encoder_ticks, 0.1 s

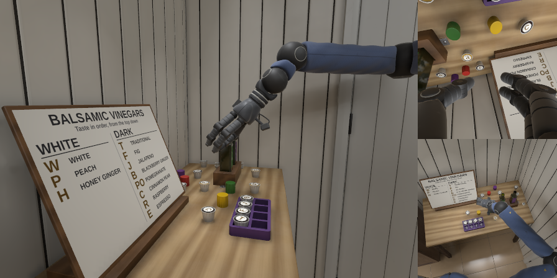R joints 88 49 -89 113 -51 -16 38, 849 -114 1010, 49 43 -76, -39 89 25, 49, tips 0 -37 177, 15 35 179, -15 35 178. Torso joints 699. Base. Camera 336 425 1145, 71 -69 -15, -70 -72 0
3047,2611,1035,3329,1465,1867,2485,49,0,-37,177,15,35,179,-15,35,178,699,0,0,2048

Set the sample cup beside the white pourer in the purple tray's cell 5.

3054,2559,1035,3283,1416,1807,2585,50,0,-37,177,15,35,178,-15,35,178,700,0,0,2048
